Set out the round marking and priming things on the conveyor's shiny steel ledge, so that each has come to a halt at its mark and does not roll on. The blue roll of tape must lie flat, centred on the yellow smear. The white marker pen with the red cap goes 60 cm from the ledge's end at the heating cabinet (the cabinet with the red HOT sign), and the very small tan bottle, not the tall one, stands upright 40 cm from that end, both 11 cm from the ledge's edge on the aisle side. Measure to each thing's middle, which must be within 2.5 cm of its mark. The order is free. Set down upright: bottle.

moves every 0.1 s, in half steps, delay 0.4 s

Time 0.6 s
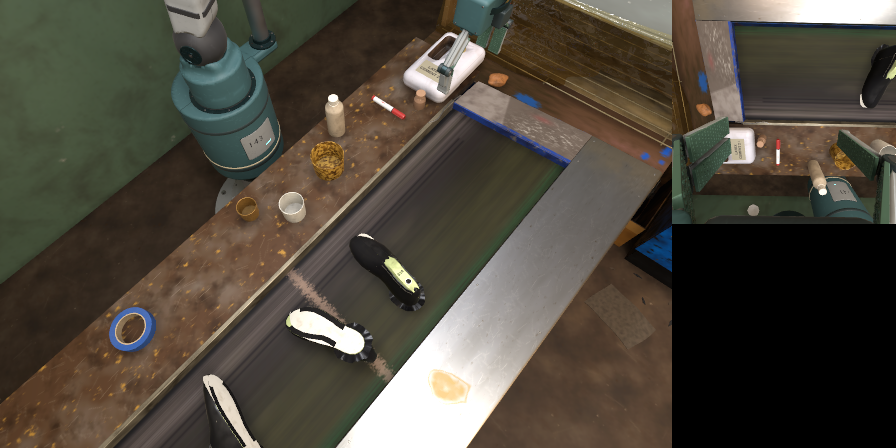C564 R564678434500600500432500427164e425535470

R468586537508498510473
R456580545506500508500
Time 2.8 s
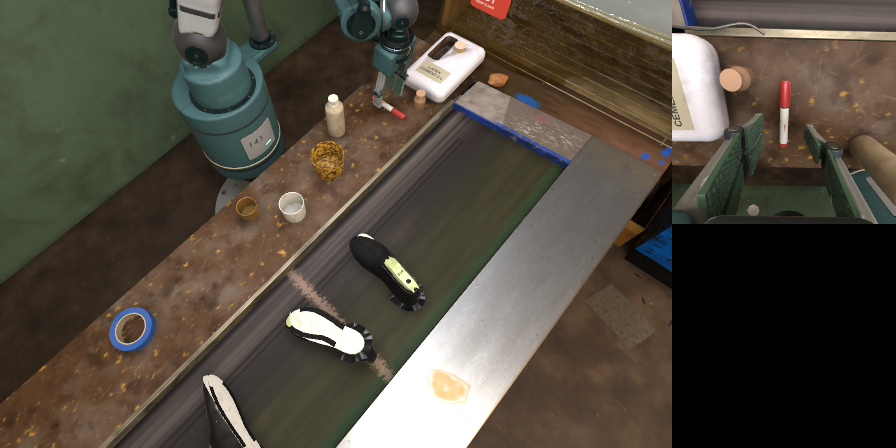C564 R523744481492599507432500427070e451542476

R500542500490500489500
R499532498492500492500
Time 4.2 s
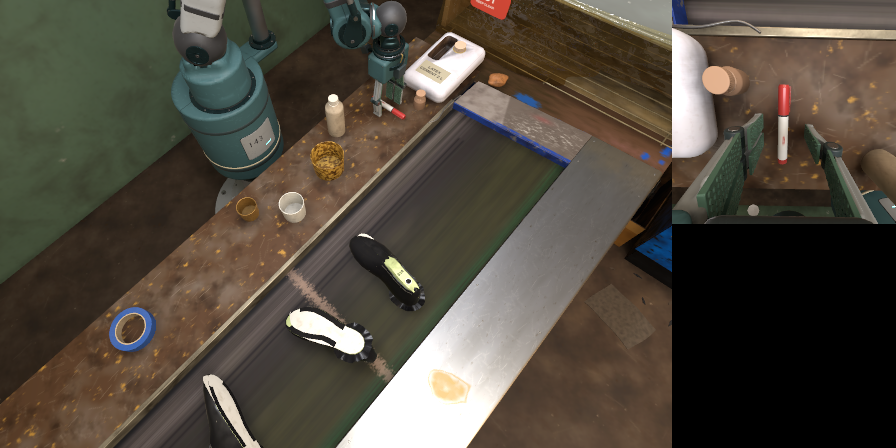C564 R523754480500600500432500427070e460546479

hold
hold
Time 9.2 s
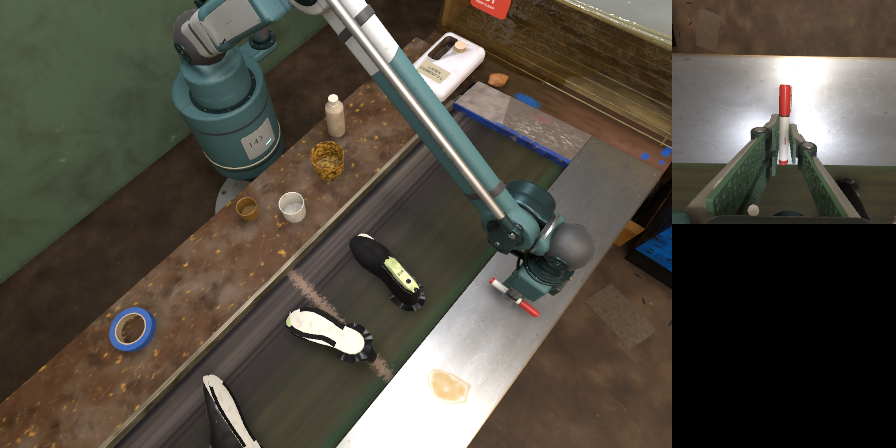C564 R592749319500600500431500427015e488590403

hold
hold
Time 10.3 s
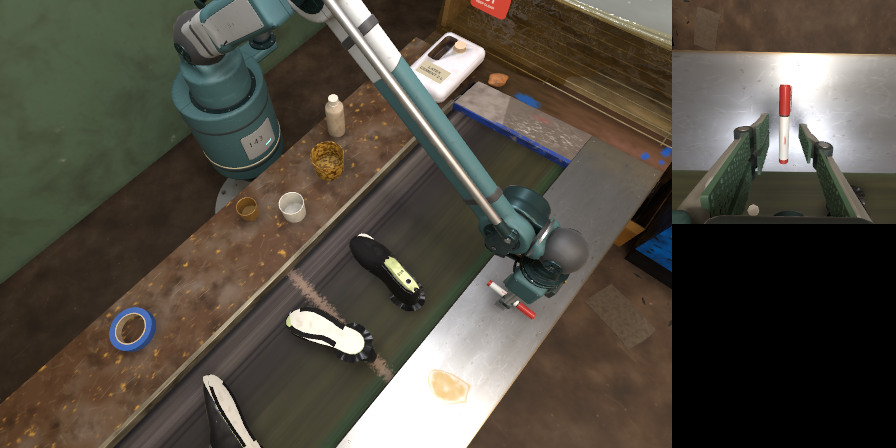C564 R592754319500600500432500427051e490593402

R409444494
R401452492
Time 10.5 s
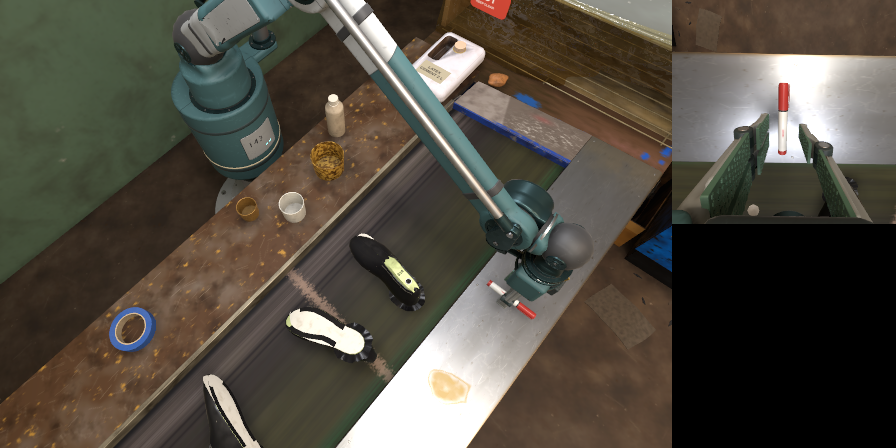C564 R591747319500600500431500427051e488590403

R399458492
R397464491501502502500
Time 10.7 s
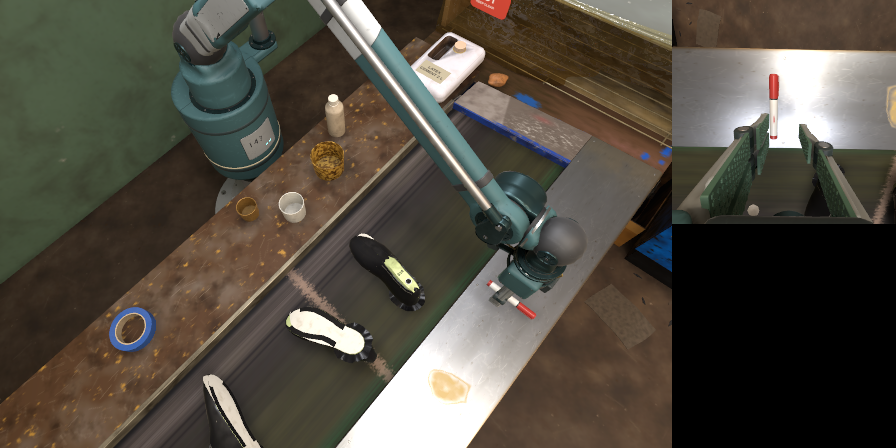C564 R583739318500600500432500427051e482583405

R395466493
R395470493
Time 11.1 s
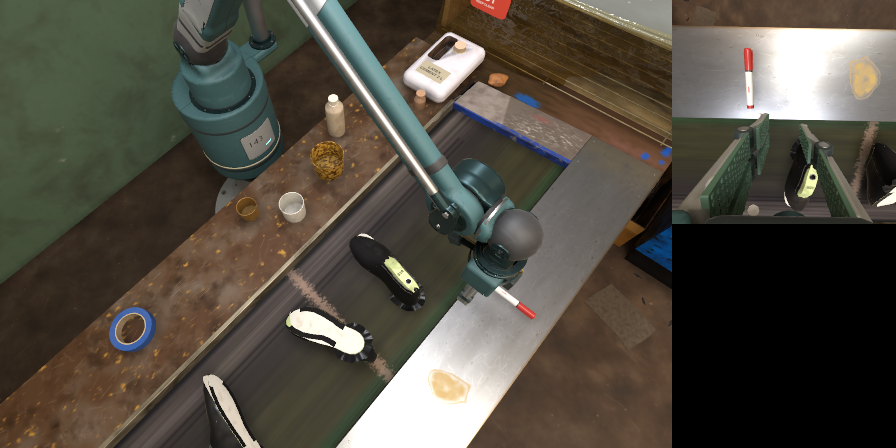C564 R561728316501600500431501427051e467569409

R391488492501500504516
R389492491
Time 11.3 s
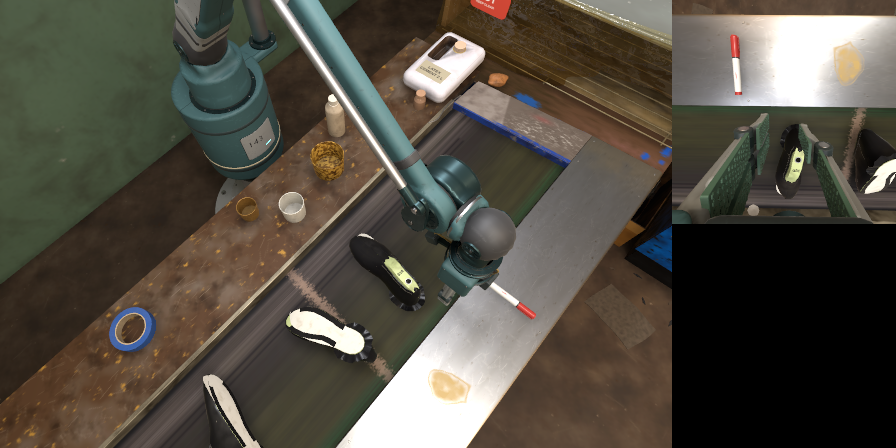C564 R549724316501600500431501428051e460564411

R389496491501500504527
R389500491
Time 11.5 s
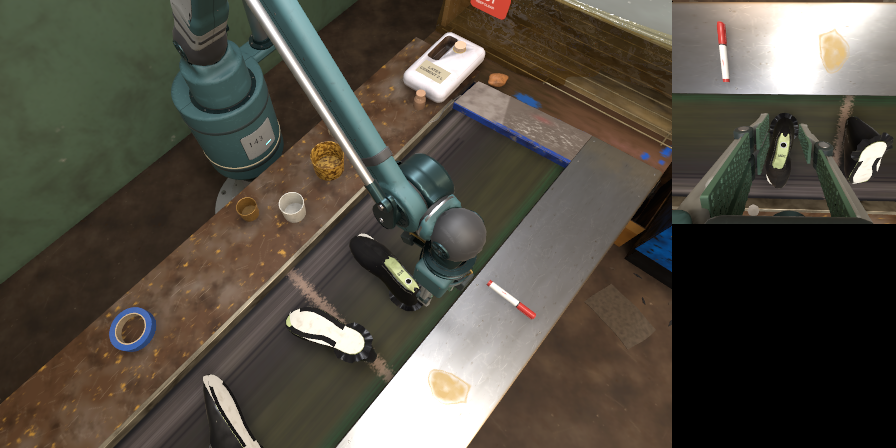C564 R537722314502600500431502428051e453559413

R391502492499500504512
R389502491
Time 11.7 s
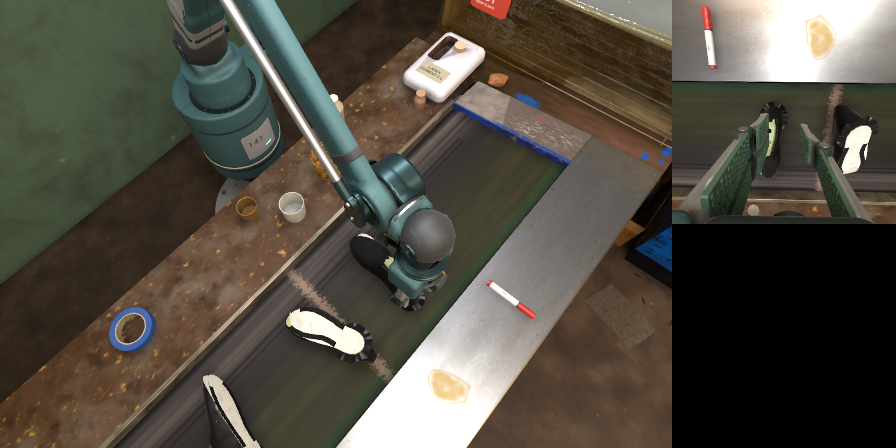C564 R528721314502600500431502428051e446556414

R389504491499500504512
R389506491
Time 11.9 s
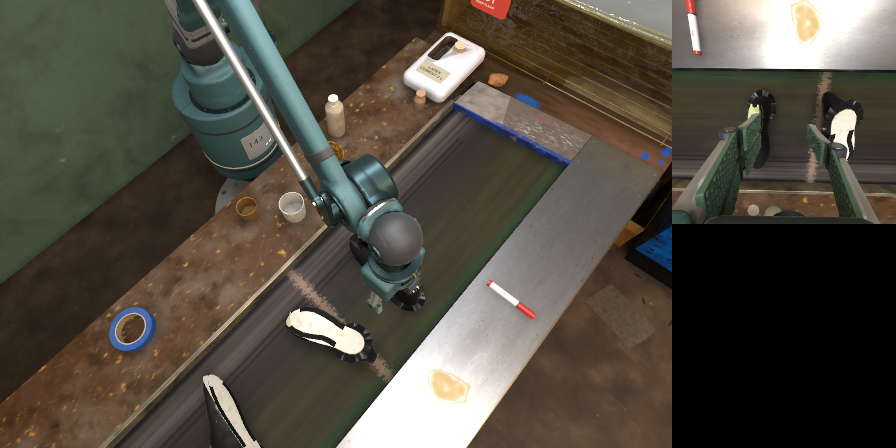C564 R512720313502600501431502427078e440553415

R389508491501500504513
R389508491
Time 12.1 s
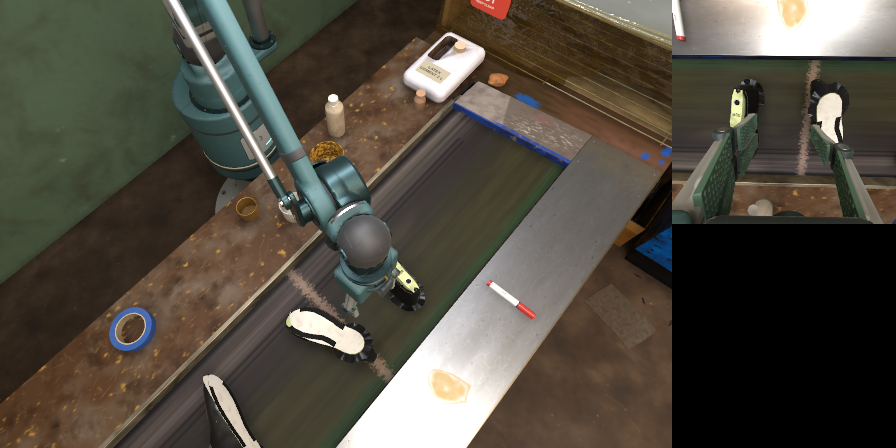C564 R500720312502600500431501427091e435550417

R389508491501502504512
R389510491
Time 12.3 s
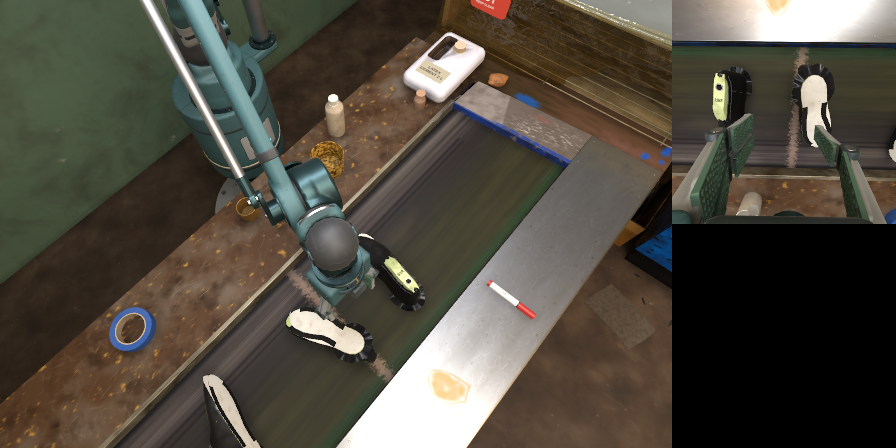C564 R491721311502600500431501427102e430549418

R389510491499500504512
R391510492
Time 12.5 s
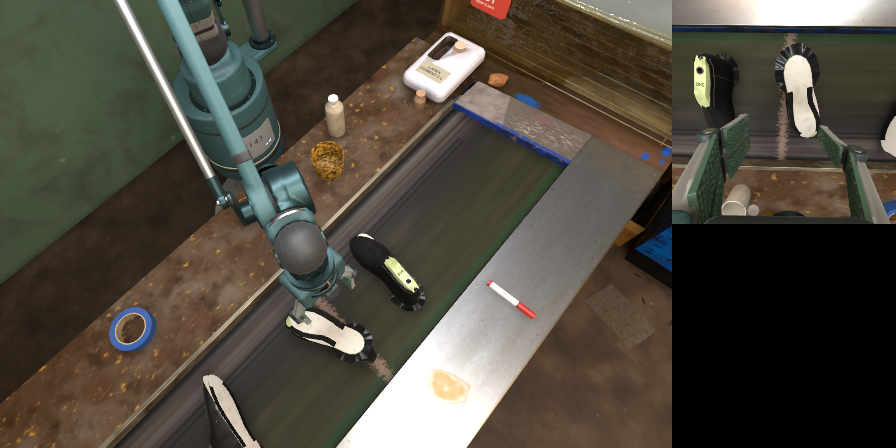C564 R478721310502600500431502427114e425547418

R389510491499500504511
R389514489
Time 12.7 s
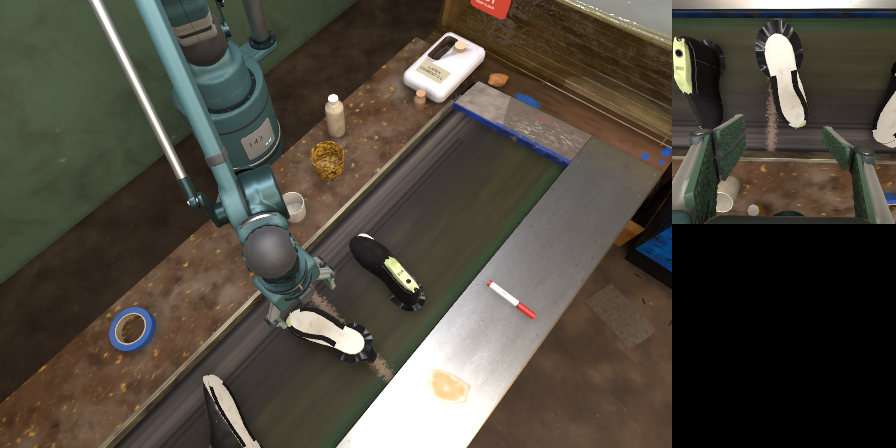C564 R463723309502600501431502428126e420546418

R389514491
R391516492501500506500
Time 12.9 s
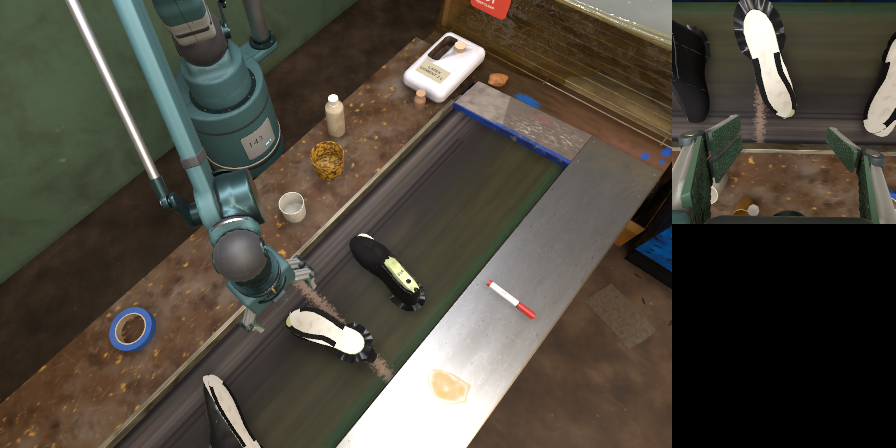C564 R451723308503600500431502427138e416545419

R391516492
R391518490
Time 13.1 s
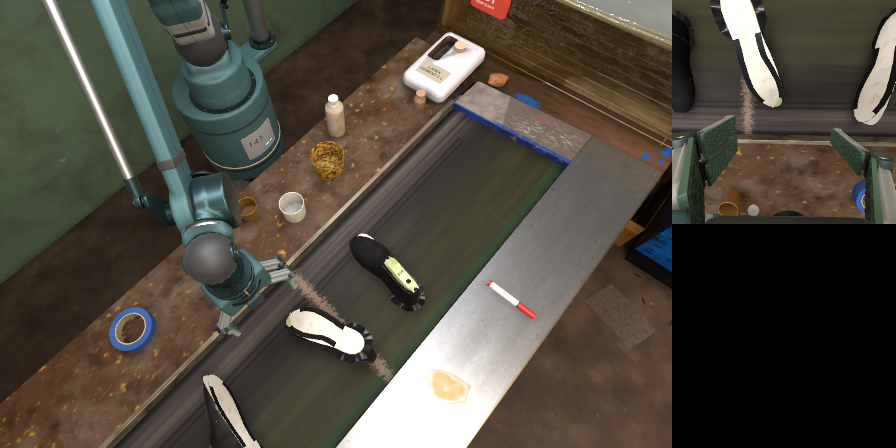C564 R438725307503600500431502427148e411545418

R391518492501500504503
R391518492
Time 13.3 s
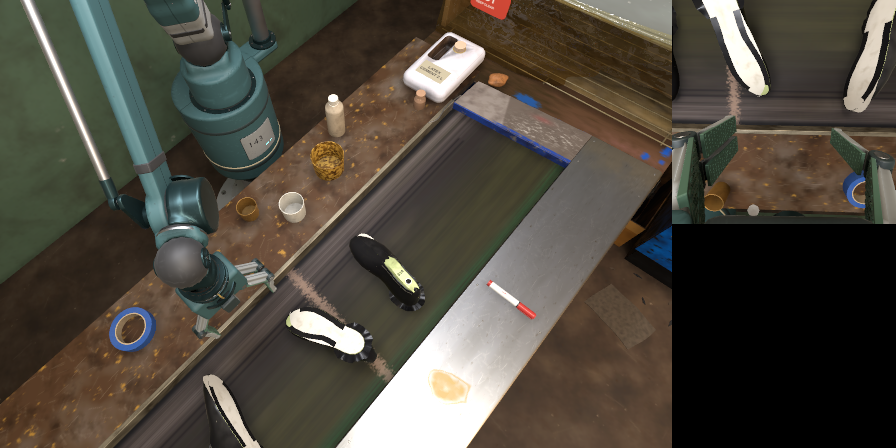C564 R426726307503600500431502427148e407545418

R391520492
R391522492499500506500
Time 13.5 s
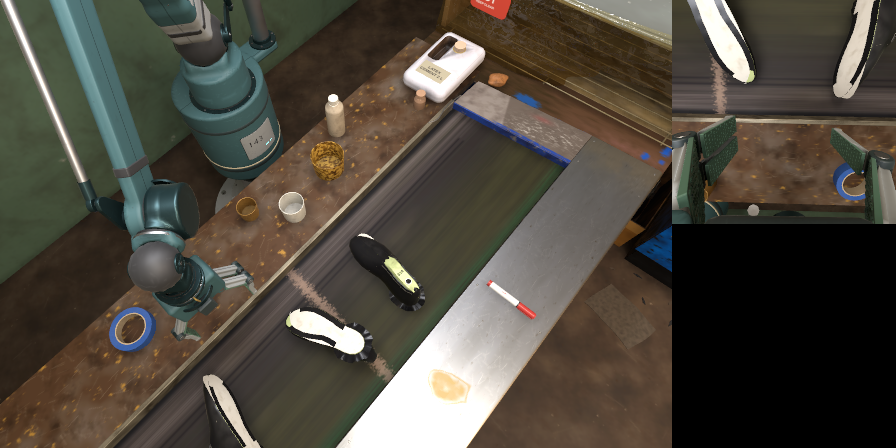C564 R414728306502600500431502427148e403545416

R391522490
R391522490
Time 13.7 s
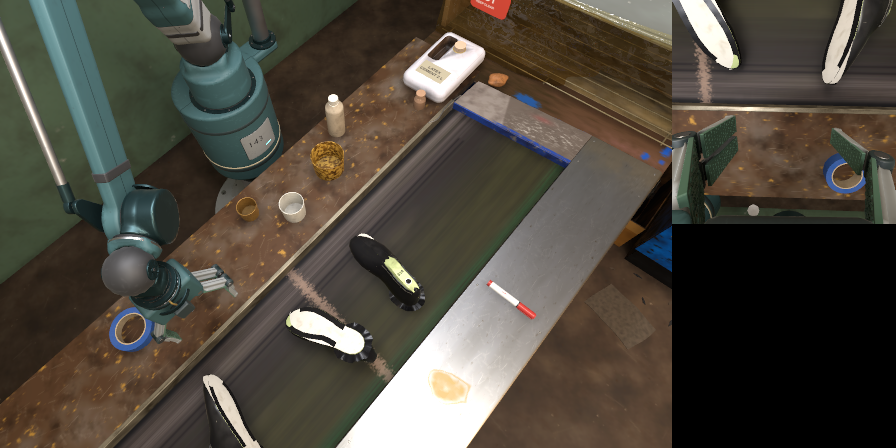C564 R402730305503600500432502427148e399546414

R391526490
R393530492
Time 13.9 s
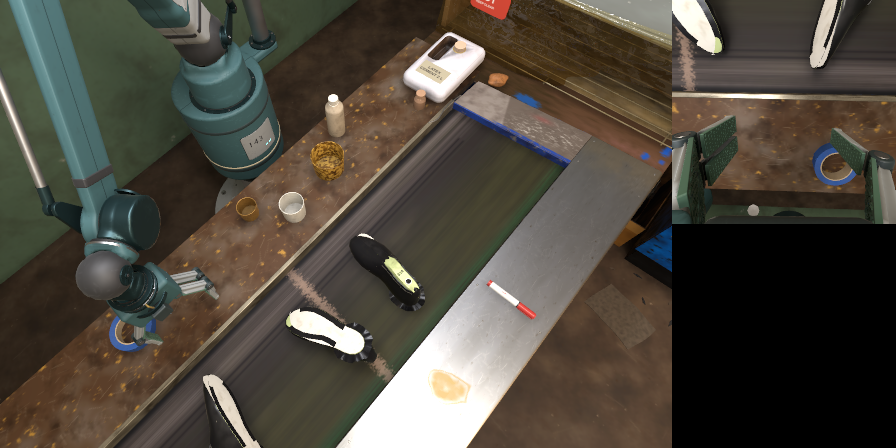C564 R393732304503600500432502427148e394547412

R399532492
R415534494
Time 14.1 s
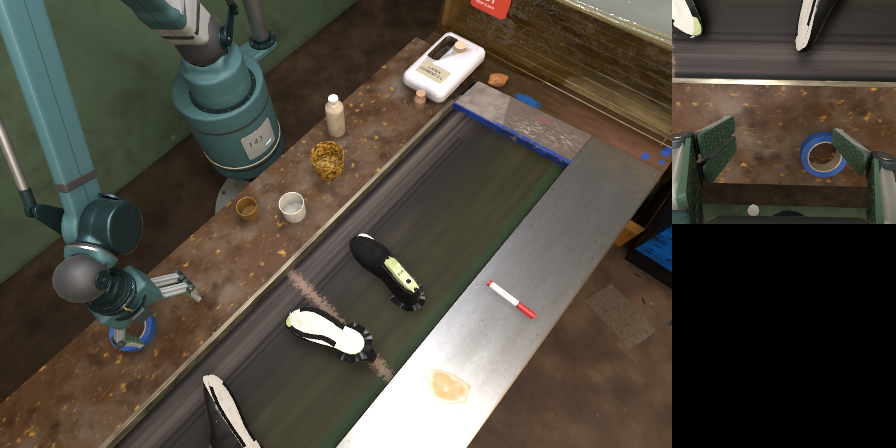C564 R378735303502600500432501427151e390548410

R435538494
R464534495
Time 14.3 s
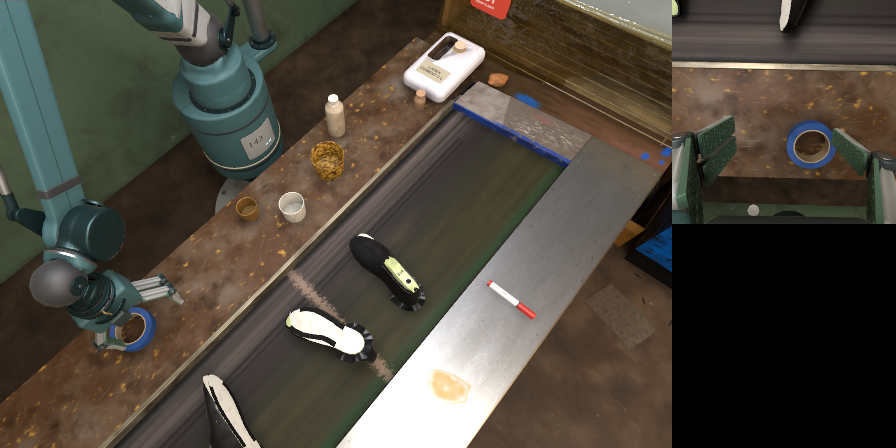C564 R366738302502600500432501427151e385550407

R488528497
R500516500
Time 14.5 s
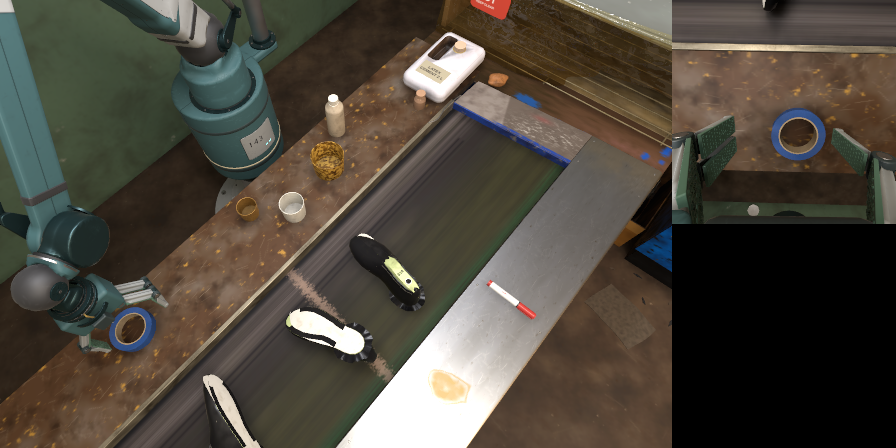C564 R357740302502600500432501427151e379553403

hold
R500500500
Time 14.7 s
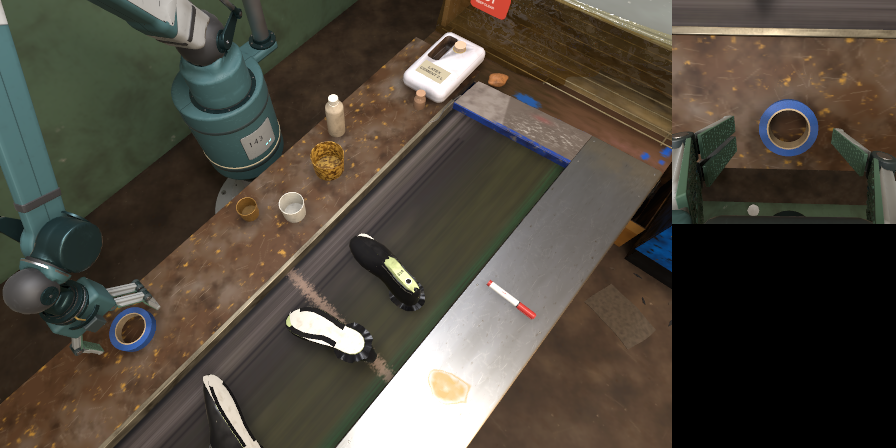C564 R349745301502600500432501427151e375556400

hold
R500504500
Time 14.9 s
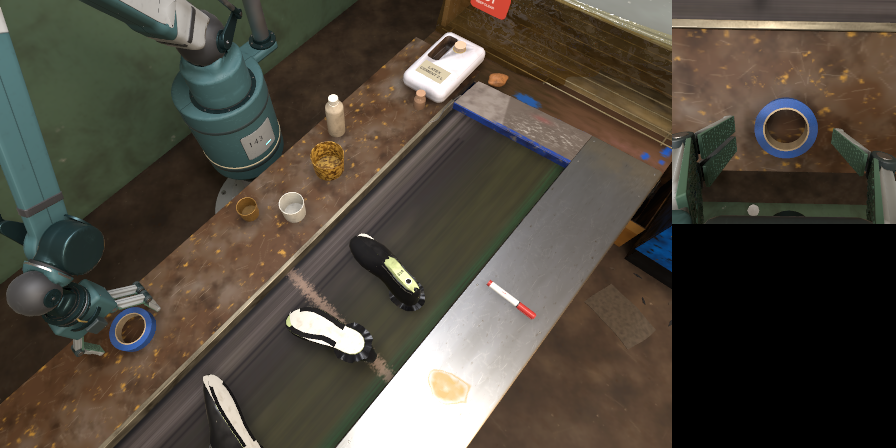C564 R348748301501600500432500427151e374557397

R498516500
R496530499
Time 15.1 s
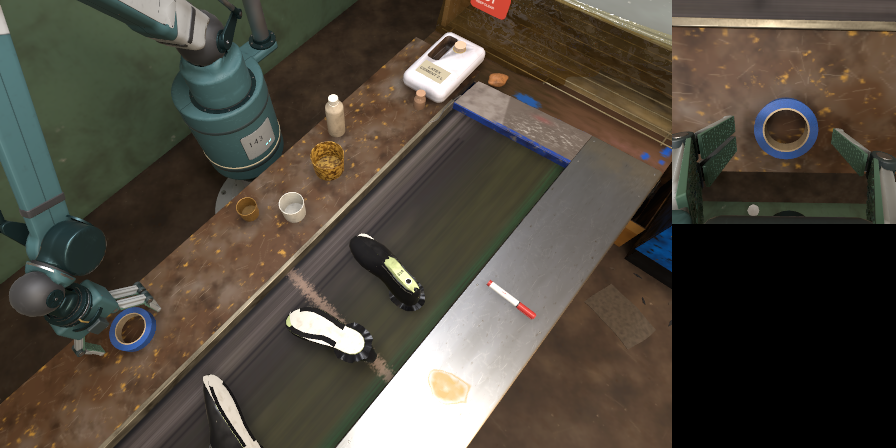C564 R348748301500600500432500427151e374558397

R496530499
R498522500
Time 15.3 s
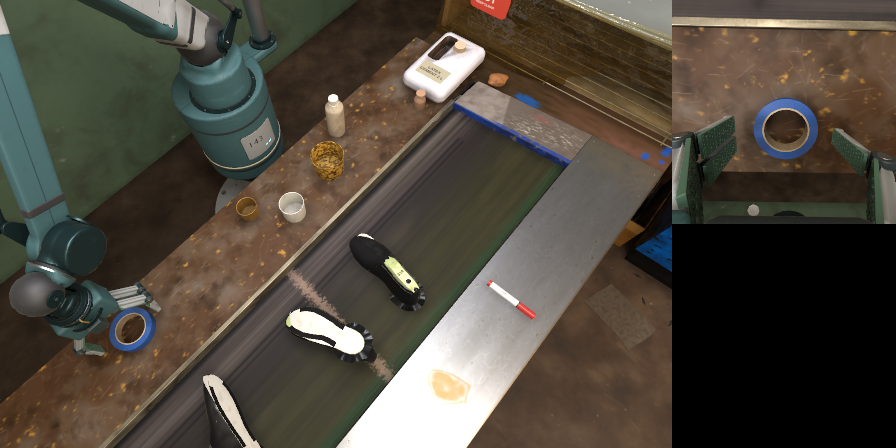C564 R348748301500600500432500427151e374558397

R500512500
hold
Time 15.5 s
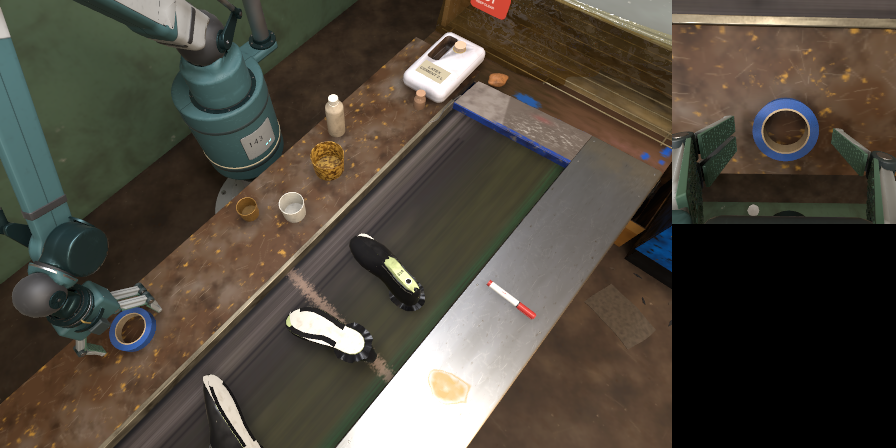C564 R348751301500600500432500427151e374558396

hold
R500500500500500500460
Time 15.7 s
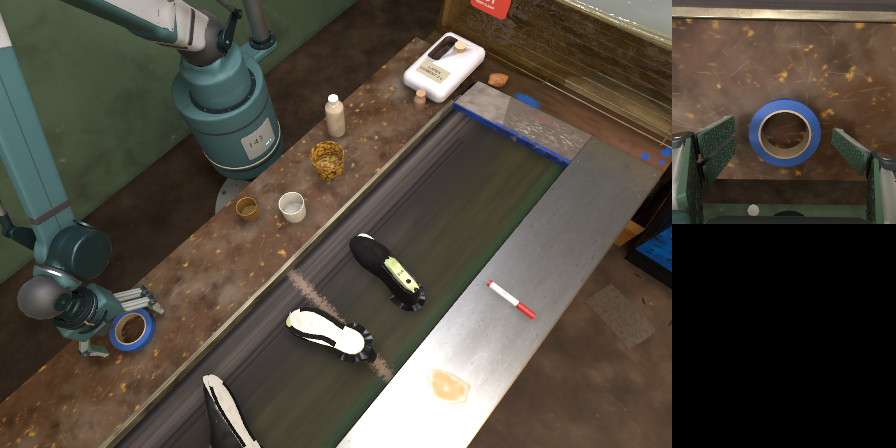C564 R348754301500600500432500427151e373560393

R500500500500500500460
R498500500500500500460
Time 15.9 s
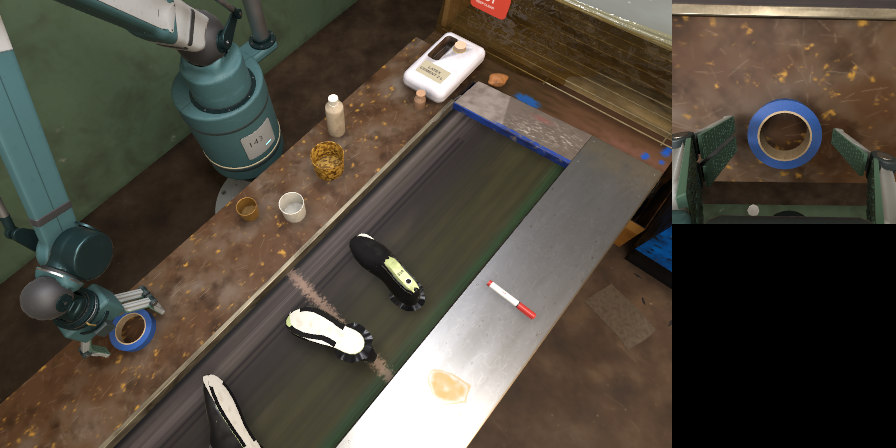C564 R348755301500600500432500427151e373561392

hold
R500500500
R502500500500500500460
R500500500500500500473
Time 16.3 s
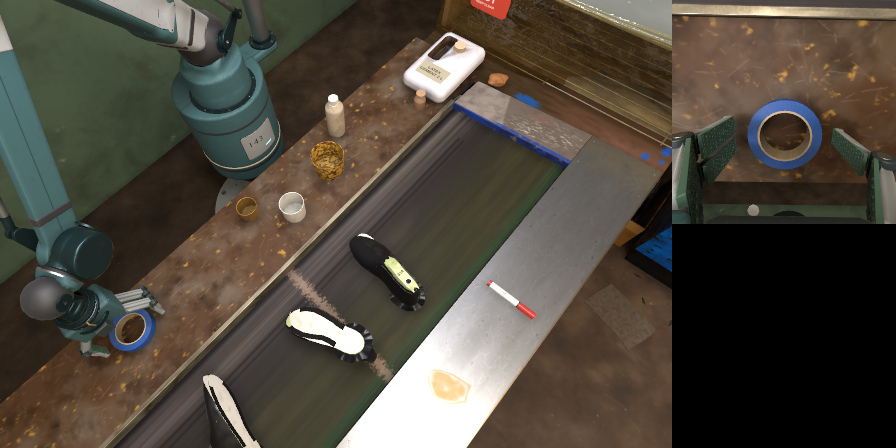C564 R348755301500600500432500427151e373561392

hold
hold
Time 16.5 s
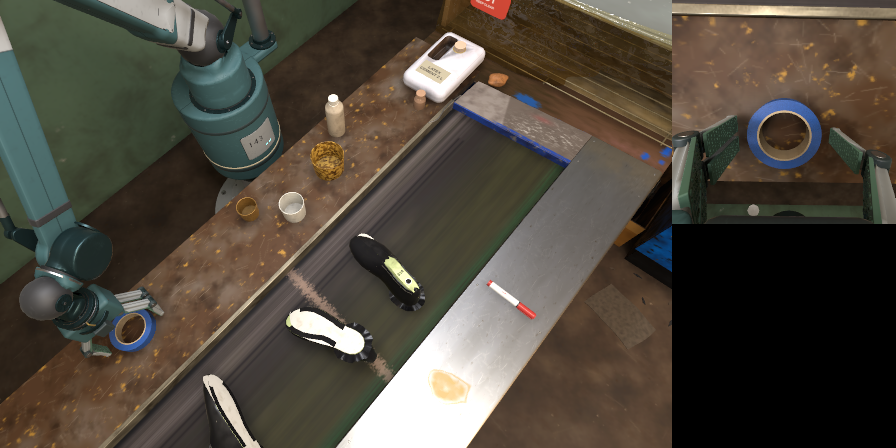C564 R347755301500600500432500427135e373561392

hold
hold
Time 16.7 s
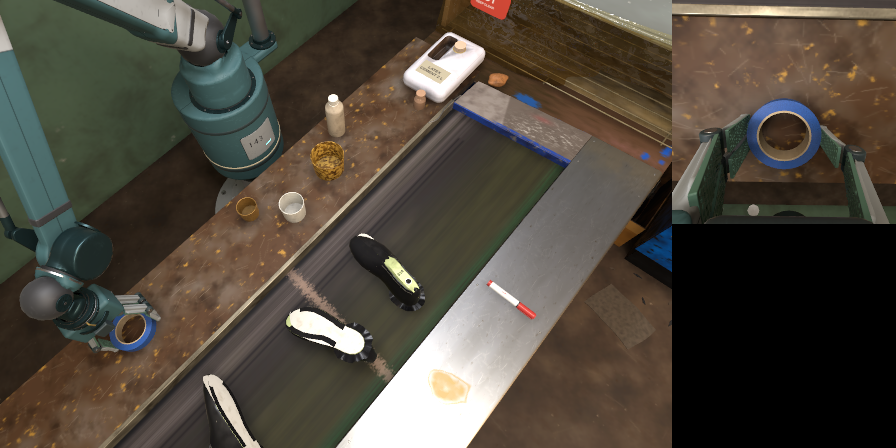C564 R348755301500600500432500427111e373561392

hold
R500498500
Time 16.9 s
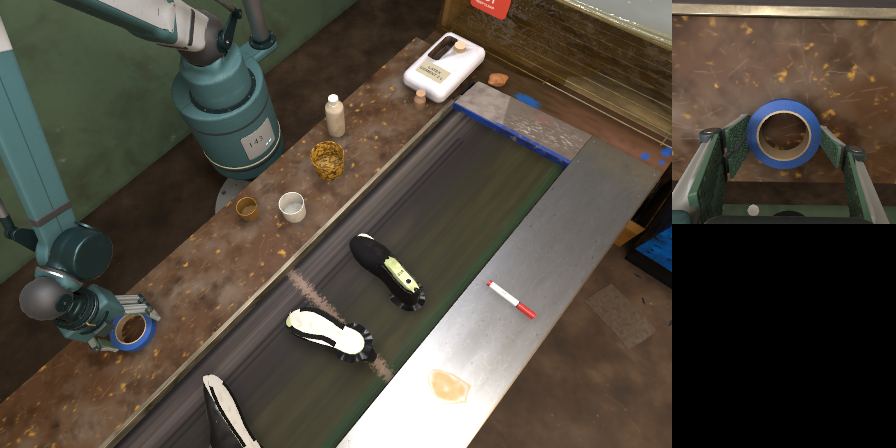C564 R347755301500600500432500427111e373561392

R504482499
R511460498
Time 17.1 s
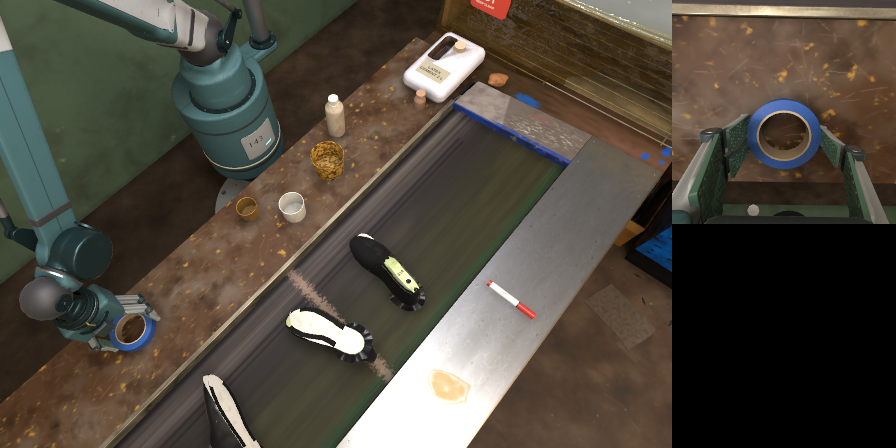C564 R347755301500600500432500427110e373561392

R532442495
R554434491
R573434489
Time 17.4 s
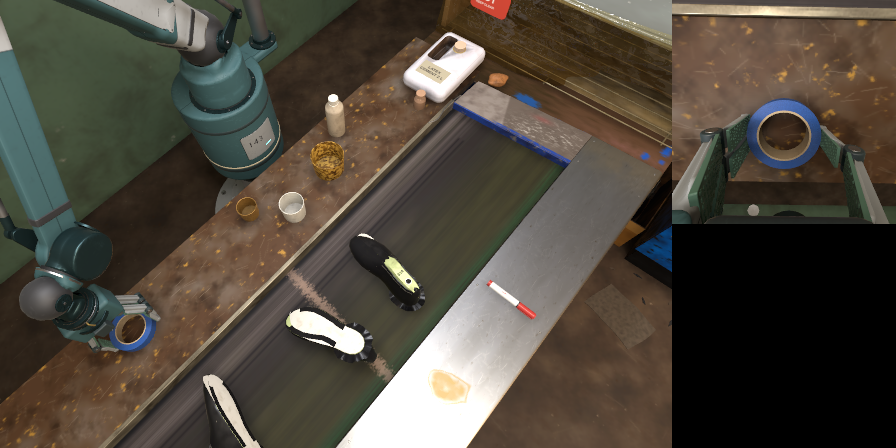C564 R347755301500600500432500427109e373561392

R583438488
R592448486
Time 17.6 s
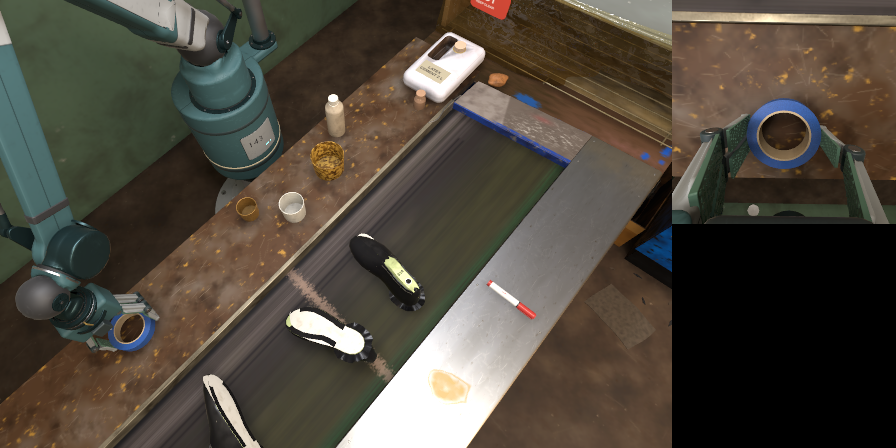C564 R348752301500600500432500427109e374559395

R597456483
R599462481
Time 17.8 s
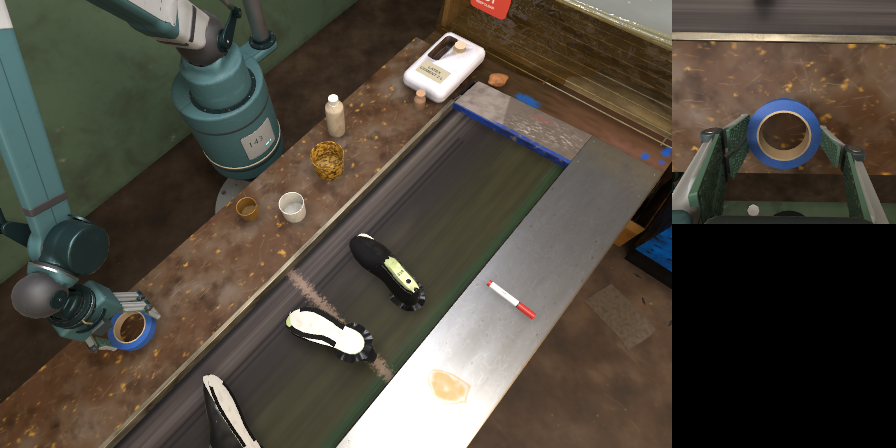C564 R354743300500600500431500427109e378555400

R601466484
R601472482
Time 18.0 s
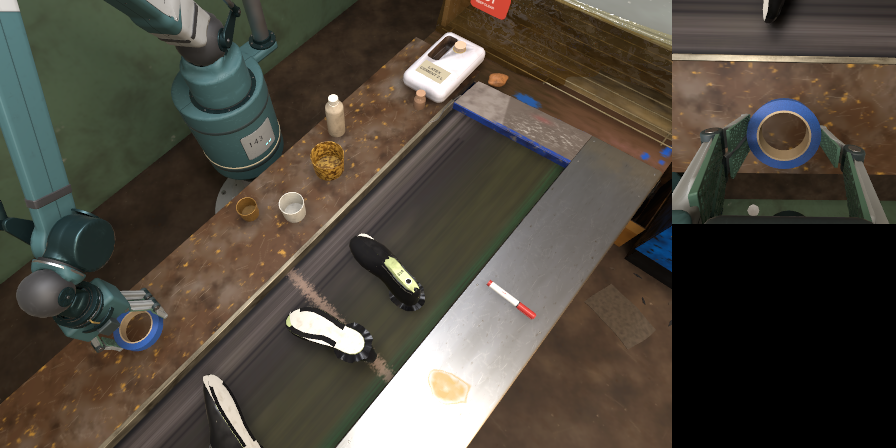C564 R364736298499600500431499427109e383552405

R603476482
R605478483
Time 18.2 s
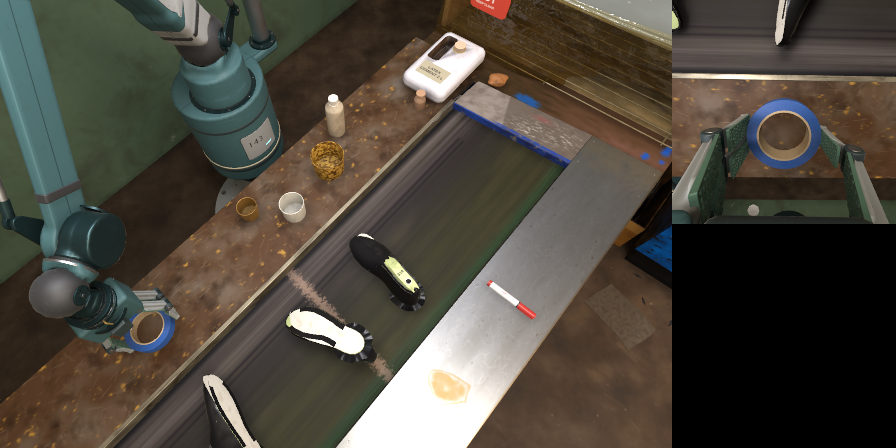C564 R374731296499600500431499427109e388550408

R605482483
R606486481
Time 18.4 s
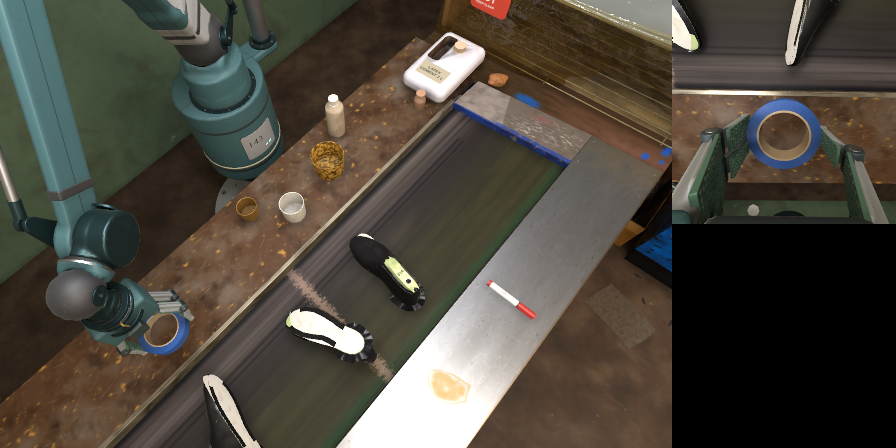C564 R385727294498600500431499427109e393548409

R606488481
R606492481
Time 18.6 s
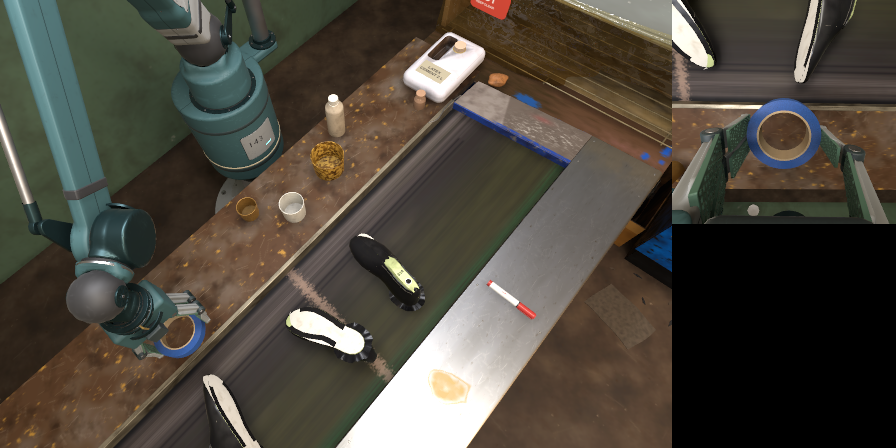C564 R394725293499600500431499427109e397548410

R606494479
R606494479
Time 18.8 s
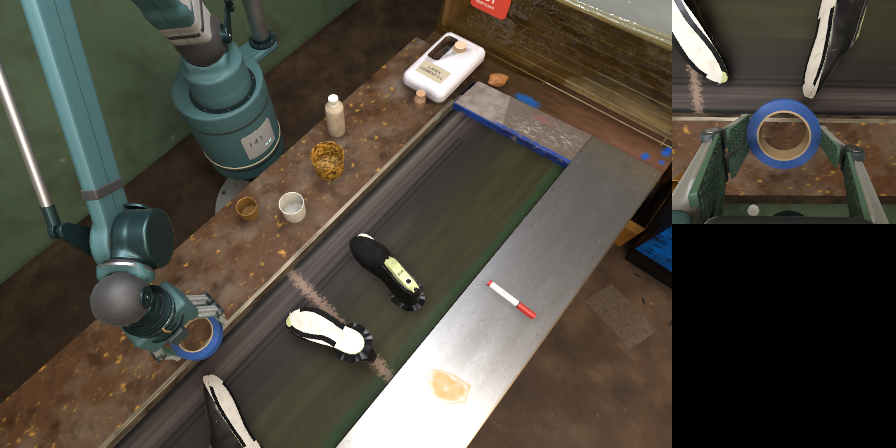C564 R408722291498600500431499427109e401548410

R606494479
R606496479
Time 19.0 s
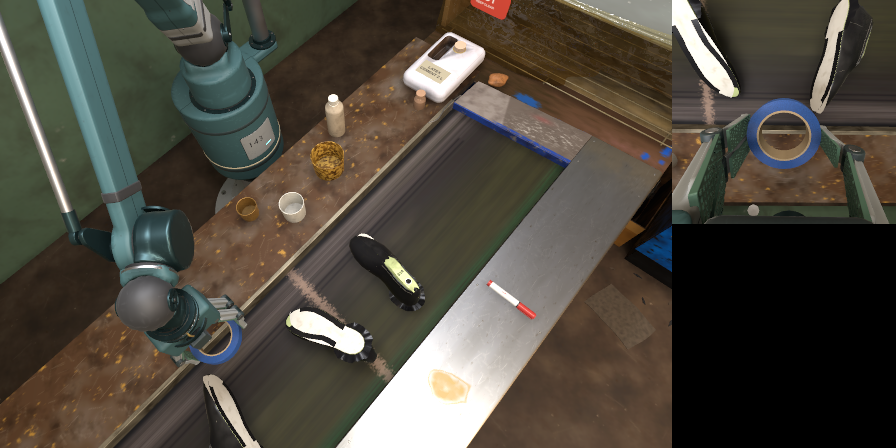C564 R420721288498600500431499427109e405549410

R606496479
R606498481
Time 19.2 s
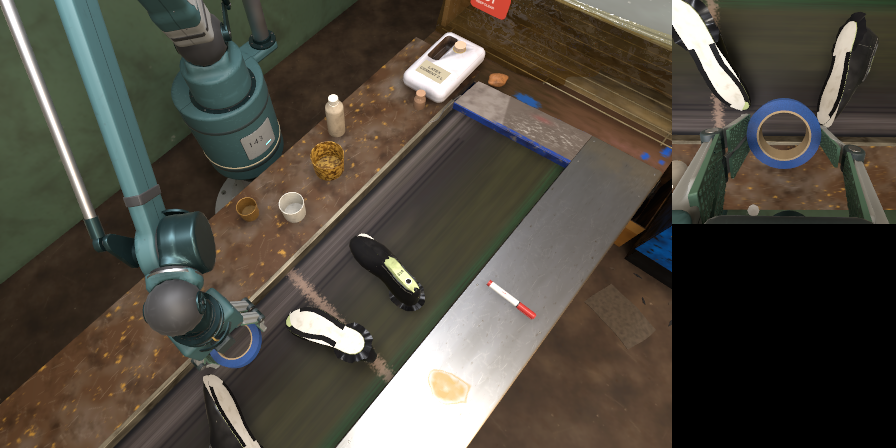C564 R432720286498600500431499427109e410550408

R606498481
R608500479
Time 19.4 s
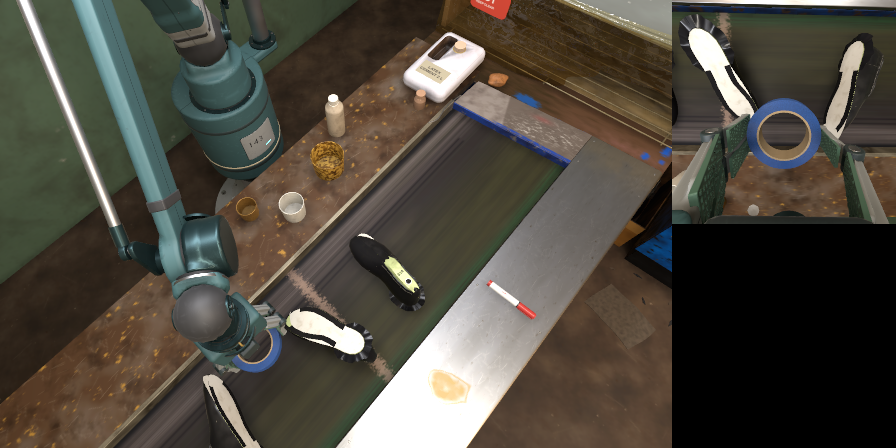C564 R444719284498600500431499427109e414551406

R608502479500500498500
R606502479
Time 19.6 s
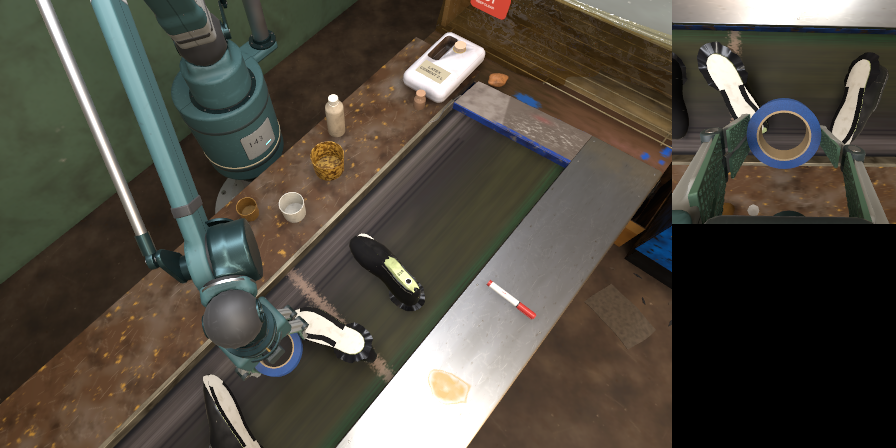C564 R452719282498600500431499427109e419553404

R606504479
R606506481
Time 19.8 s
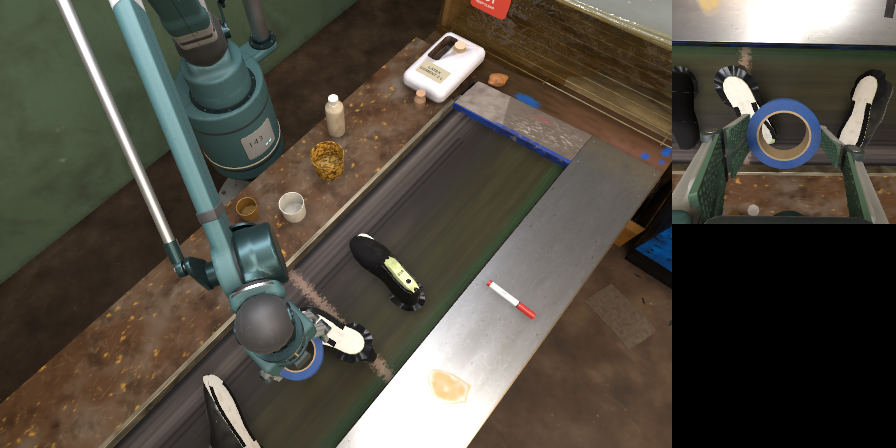C564 R464718280499600500431499427109e424555402

R606512481499500498500
R606516481
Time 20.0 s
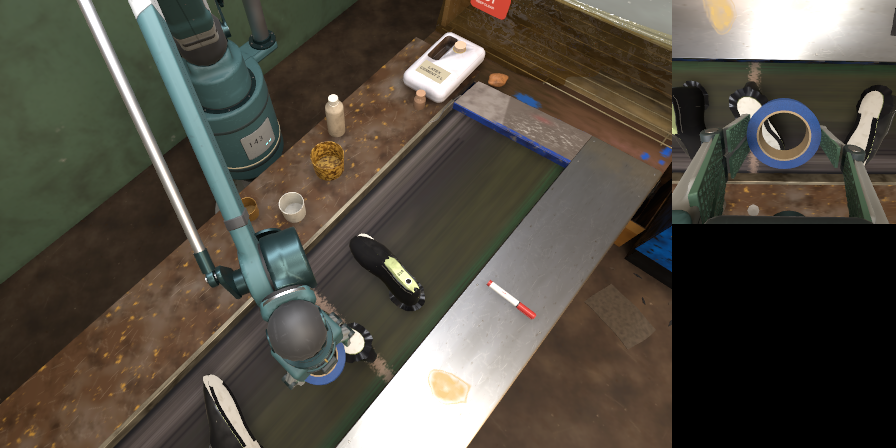C564 R479718278498600501431499427109e429558399

R604522480
R602530480
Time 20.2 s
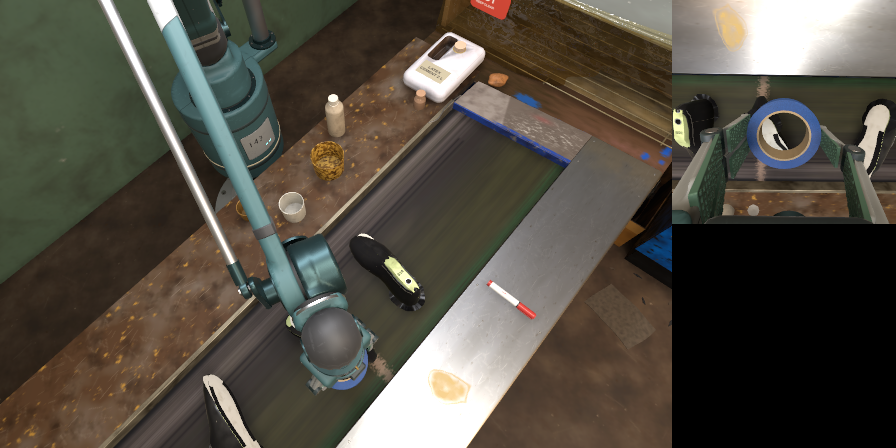C564 R491718275498600501431500427109e435562397

R599540481
R595550484
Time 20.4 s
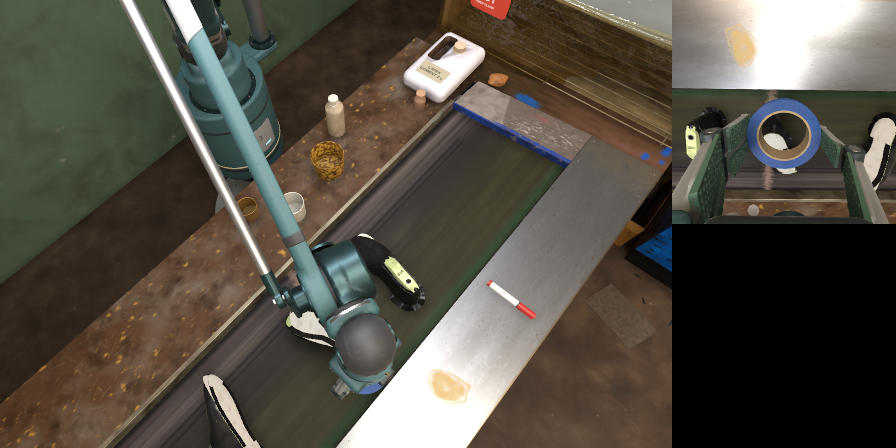C564 R502720273498600501431499427109e440566394

R590558485
R586564484497498495500
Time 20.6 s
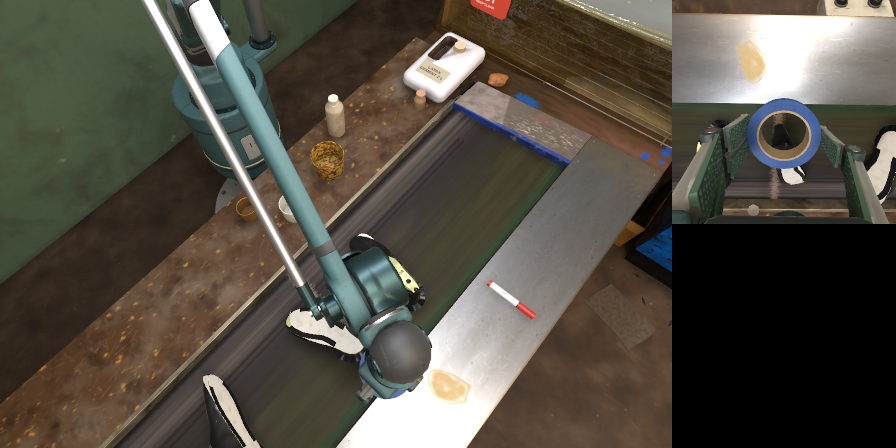C564 R514722271498600502431499427109e446571391

R578566486
R560562490
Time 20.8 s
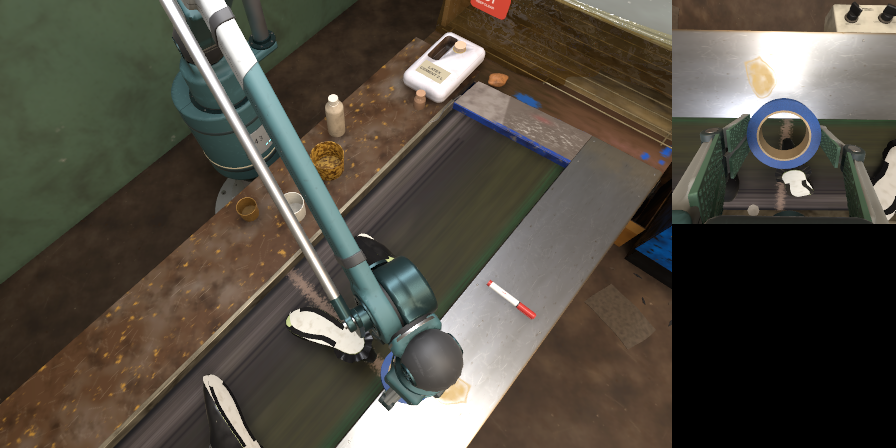C564 R525726269498600502431500427109e453577387

R543556492
R524544496
